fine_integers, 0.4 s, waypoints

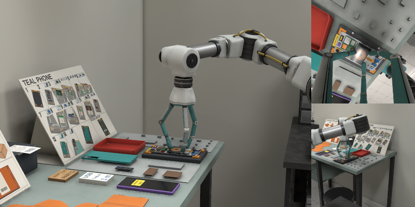R 542 -142 30, 4 0 -100, -100 2 -4, 43, tips 0 -32 200, 22 15 198, -21 15 198. Base. Camera 153 1343 476, 30 -93 -19, -95 -30 0
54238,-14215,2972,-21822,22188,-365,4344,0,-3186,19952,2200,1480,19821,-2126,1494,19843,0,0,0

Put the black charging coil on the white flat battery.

54490,-14344,2772,-21984,22140,-326,2844,0,-2498,19775,1896,1109,19750,-1750,1025,19743,-5,14,-2
